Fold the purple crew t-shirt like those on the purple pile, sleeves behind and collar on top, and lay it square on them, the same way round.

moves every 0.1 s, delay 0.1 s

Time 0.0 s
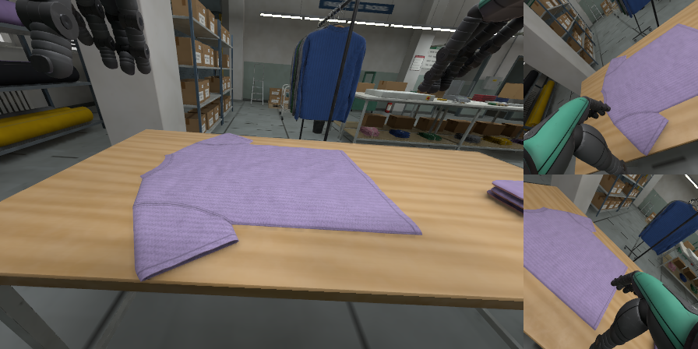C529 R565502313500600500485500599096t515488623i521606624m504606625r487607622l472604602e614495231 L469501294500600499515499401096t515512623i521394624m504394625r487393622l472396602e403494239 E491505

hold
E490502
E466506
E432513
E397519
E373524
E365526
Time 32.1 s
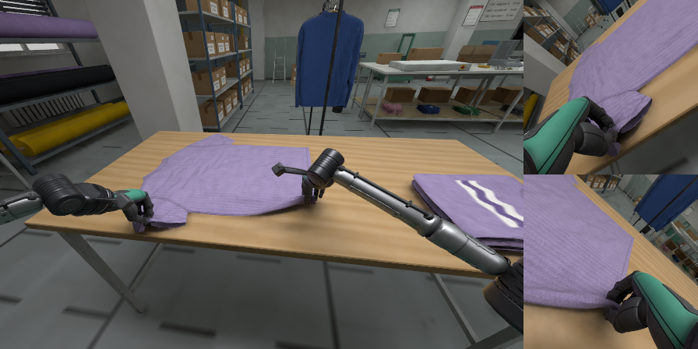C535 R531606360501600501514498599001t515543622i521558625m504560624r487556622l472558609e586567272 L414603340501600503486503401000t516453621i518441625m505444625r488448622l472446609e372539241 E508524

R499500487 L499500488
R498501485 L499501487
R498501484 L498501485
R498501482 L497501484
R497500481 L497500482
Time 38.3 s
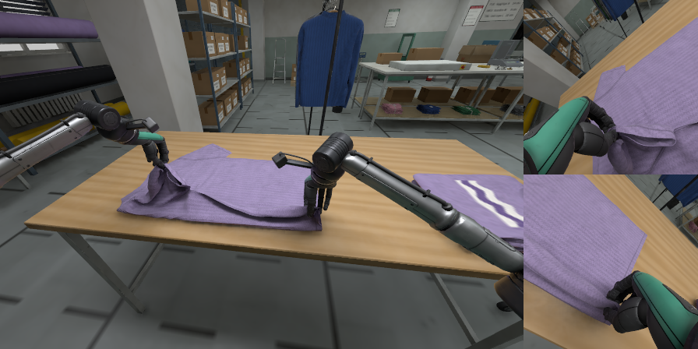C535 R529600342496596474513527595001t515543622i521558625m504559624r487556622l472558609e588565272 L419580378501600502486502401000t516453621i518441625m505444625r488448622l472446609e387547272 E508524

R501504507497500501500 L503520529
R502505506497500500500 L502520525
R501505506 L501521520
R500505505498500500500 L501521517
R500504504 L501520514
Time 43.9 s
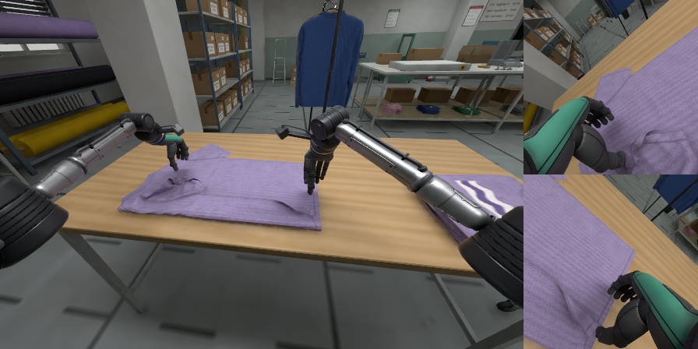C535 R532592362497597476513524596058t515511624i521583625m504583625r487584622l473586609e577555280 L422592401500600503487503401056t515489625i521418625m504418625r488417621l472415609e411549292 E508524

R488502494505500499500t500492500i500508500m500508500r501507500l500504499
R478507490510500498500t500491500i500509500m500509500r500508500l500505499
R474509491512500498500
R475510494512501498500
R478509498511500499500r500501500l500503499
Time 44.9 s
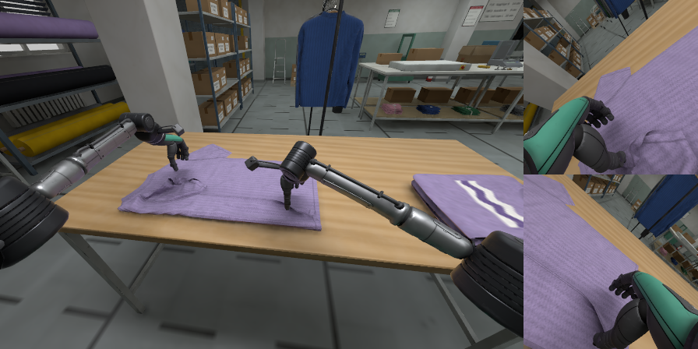C535 R516600360501600505514495599076t514501624i521592625m504592625r487593622l472594607e577564277 L422592401500600503487503401056t515489625i521418625m504418625r488417621l472415609e411549292 E508524

R494512502504500499500e499503499
R496512503504500500500
R498510505
R499507506502500500500
R501503508
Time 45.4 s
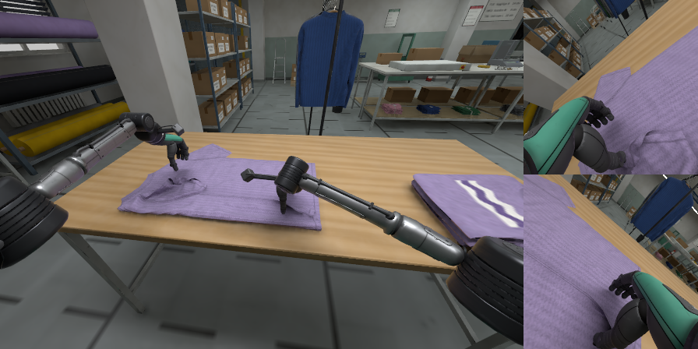C535 R513606362501599511514488598076t514501624i521592625m504592625r487593622l472594607e576566277 L422592401500600503487503401056t515489625i521418625m504418625r488417621l472415609e411549292 E508524

R503501510
R505500513
R506500514
R507499514
R508499512
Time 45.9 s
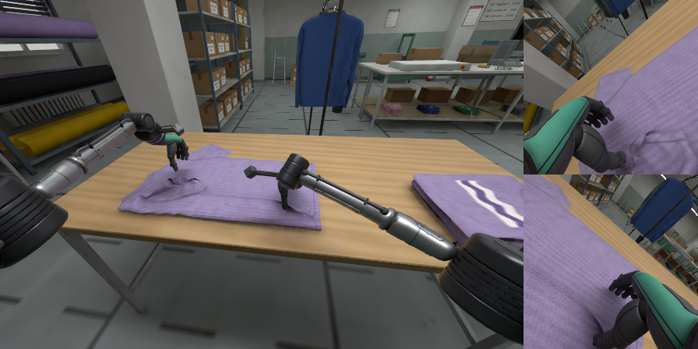C535 R515607368502599512514488598076t514501624i521592625m504592625r487593622l472594607e573566278 L422592401500600503487503401056t515489625i521418625m504418625r488417621l472415609e411549292 E508524

R511499509
R513499506
R517499504
R519500502
R520500501
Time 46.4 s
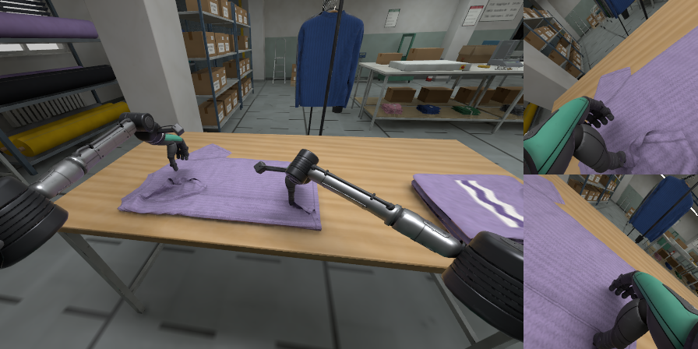C535 R522606372502599512514488598076t514501624i521592625m504592625r487593622l472594607e575565278 L422592401500600503487503401056t515489625i521418625m504418625r488417621l472415609e411549292 E508524

R521500502
R520500502e513496496
R520500501
R520499501
R519499501
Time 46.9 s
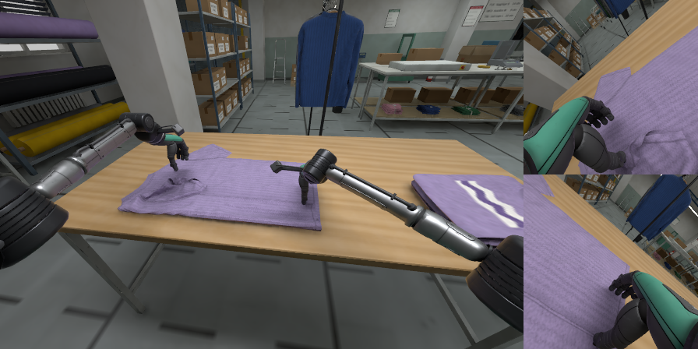C535 R532607373502599512514487598076t514501624i521592625m504592625r487593622l472594607e581564276 L422592401500600503487503401056t515489625i521418625m504418625r488417621l472415609e411549292 E508524

R519499502
R517499503
R515499506
R512498510
R510496512
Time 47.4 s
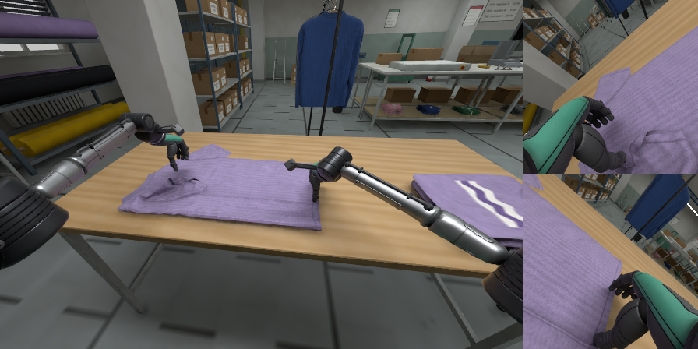C535 R541606375502599512514488598076t514501624i521592625m504592625r487593622l472594607e585564274 L422592401500600503487503401056t515489625i521418625m504418625r488417621l472415609e411549292 E508524

R508495513
R505493513500500500500
R503491512
R501489512499500500500
R501487512498500500500
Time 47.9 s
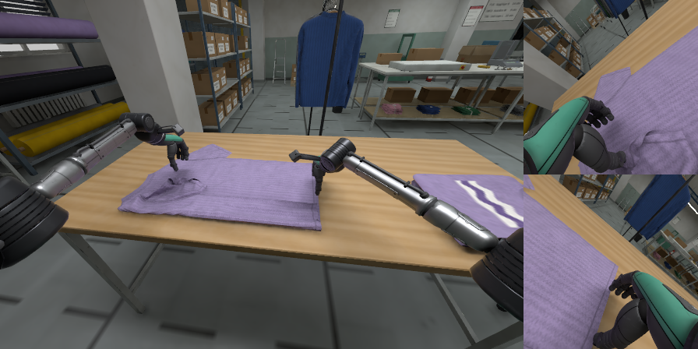C535 R544603382502599512514488598076t514501624i521592625m504592625r487593622l472594607e582562277 L422592401500600503487503401056t515489625i521418625m504418625r488417621l472415609e411549292 E508524

R500484511498500501500
R500482510497500500500
R499479510497500500500
R498479510497500500500
R499486506
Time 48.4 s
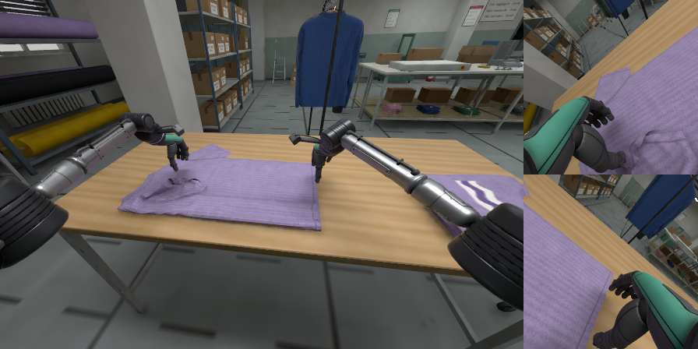C535 R544595388501600507513493599076t514501624i521592625m504592625r487593622l472594607e574555281 L422592401500600503487503401056t515489625i521418625m504418625r488417621l472415609e411549292 E508524

R499494502499500500500
hold
hold
hold
R500500499 L500499499
R500500498 L500499498 B501500500
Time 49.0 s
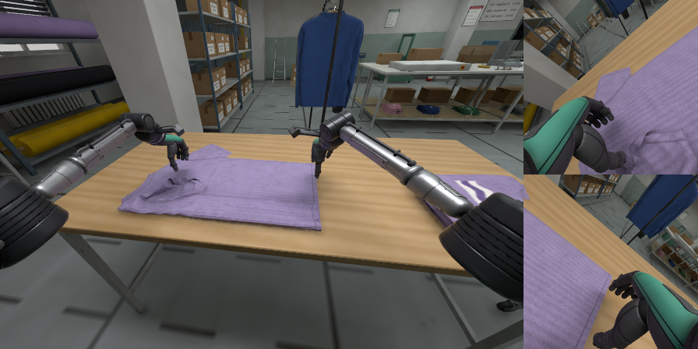C535 R543592389501600505513495599076t514501624i521592625m504592625r487593622l472594607e571552283 L422592401500600503487503401056t515489625i521418625m504418625r488417621l472415609e411549292 E508524

R500500497 L499500497 B503500500
R500500496 L499500496 B504500500
R499500496 L499500496 B505500500
R499500495 L499500494 B505500500
R498499493 L499499493 B506500500
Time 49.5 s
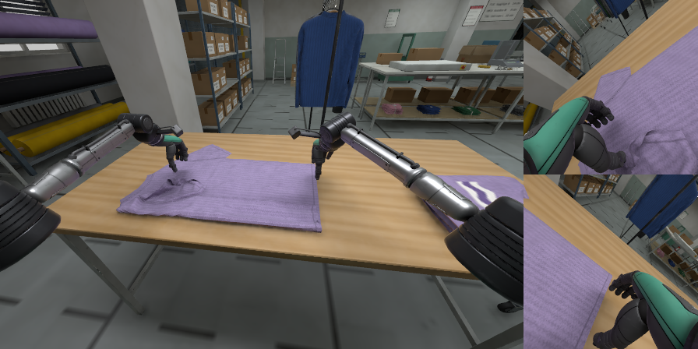C535 R543592387501600505514495599076t514501624i521592625m504592625r487593622l472594607e573553282 L422592399500600503487503401056t515489625i521418625m504418625r488417621l472415609e409550290 E508524

R499500492 L498500492 B507499500
R498500491 L498499491 B508499500
R498500491e511501496 L499500491 B509499500
R499500490 L499500490 B510500500
R498499489 L497500488e486498491 B511500500
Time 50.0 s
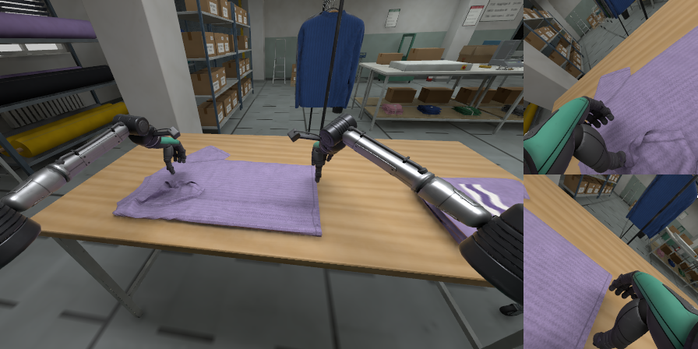C535 R542592383501600505514494599076t514501624i521592625m504592625r487593622l472594607e577555280 L421591395500600503487503401056t515489625i521418625m504418625r488417621l472415609e403551286 E508524

R498500488 L497499488 B512500501
R497499487 L498499487 B513500501
R498500486 L499500486 B514499500
R497500486 L498500486 B514499500
R498500486 L497500485 B514499500
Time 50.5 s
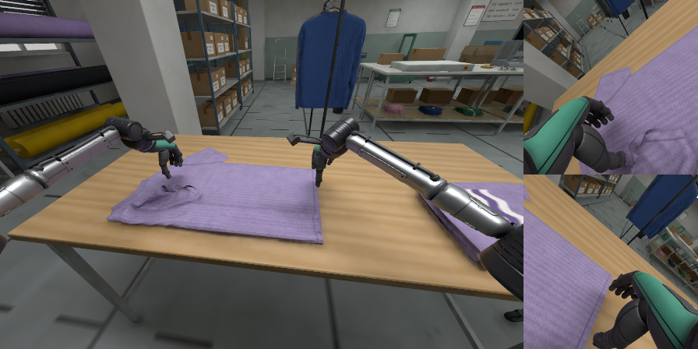C535 R541592376501600505513494599076t514501624i521592625m504592625r487593622l472594607e583556277 L420591389500600503487503401056t515489625i521418625m504418625r488417621l472415609e396551281 E508524

R497499485 L497500484 B515500500
R497499484 L497499483 B516500500
R497500483 L497500484 B516499501
R497500483 L497500484 B517499501
R497499483 L497499482 B517499500
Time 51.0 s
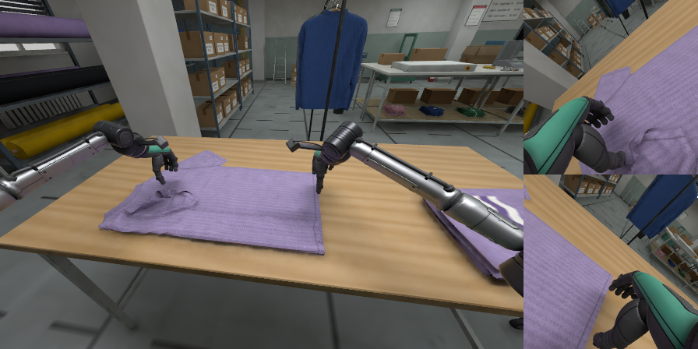C535 R540592368501600505513494599076t514501624i521592625m504592625r487593622l472594607e588558274 L418592380500600503487503401056t515489625i521418625m504418625r488417621l472415609e390550274 E508524

R497499482 L497499481 B518500500
R496501482e510500493 L497501482 B518499500
R496499482 L497499482 B518499500
R497499482 L497500481 B518499500
R498500481 L497499481 B518500501
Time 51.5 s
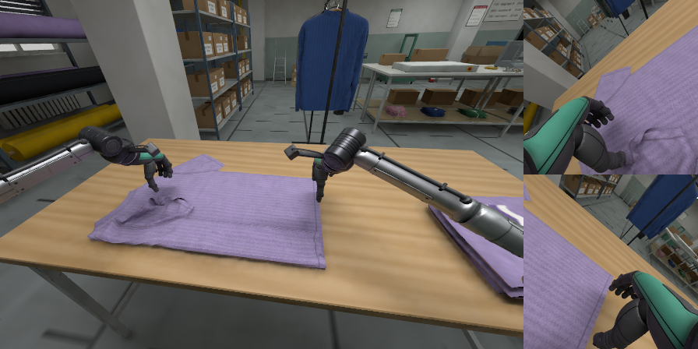C535 R538592359501600505513494599076t514501624i521592625m504592625r487593622l472594607e593560270 L417592371500600503487503401056t515489625i521418625m504418625r488417621l472415609e383549266 E508524

R496500481 L496499481 B519499501
R496500482 L496500481 B518499500
R496500482 L497500481 B518499500
R498500481 L498499481 B518500500
R496499481 L496499481 B519499500
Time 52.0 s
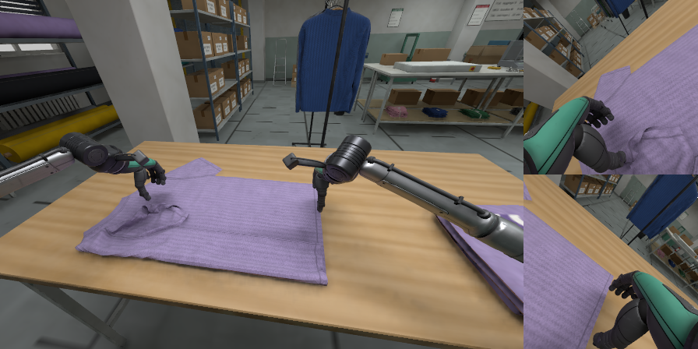C535 R536592350501600505514495599076t514501624i521592625m504592625r487593622l472594607e596561267 L415592362500600503487503401056t515489625i521418625m504418625r488417621l472415609e378546257 E508524

R496500482 L496500482 B518499500
R497500483 L497500482 B518499501
R497500482 L498500482 B517500501
R496499482e506498496 L497499482 B517500500
R497500483 L497500483 B517499500
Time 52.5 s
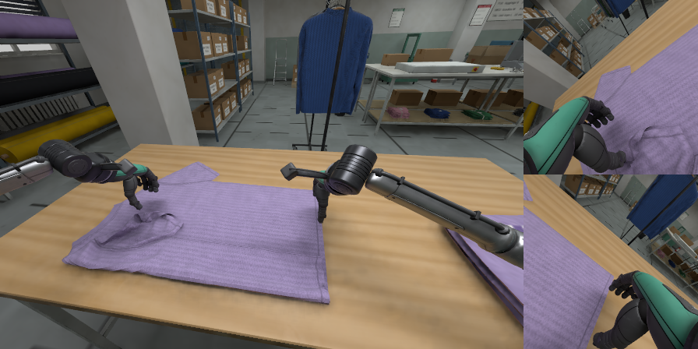C535 R534592340501600505514495599076t514501624i521592625m504592625r487593622l472594607e599562264 L413592353500600503487503401056t515489625i521418625m504418625r488417621l472415609e374542249 E508524

R497499484 L497500483 B517499500
R498500485 L498500484 B516499500
R498500485 L498499485 B515500500
R497499485 L497499485 B514499501
R497499486 L497499486 B513499501
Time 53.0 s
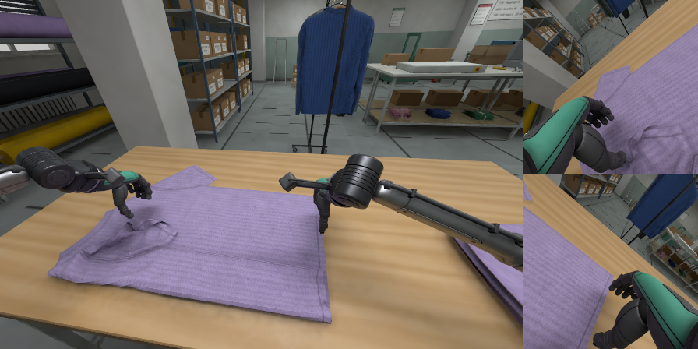C535 R533592332501600505513495599076t514501624i521592625m504592625r487593622l472594607e602562262 L412591344500600503487503401056t515489625i521418625m504418625r488417621l472415609e372538241 E508524

R497500487 L497500486 B513499500
R498500487 L499499487 B513500500
R498500488 L498500488 B512500500
R498500489 L497500490 B510500500
R498500490 L498500490 B509500500
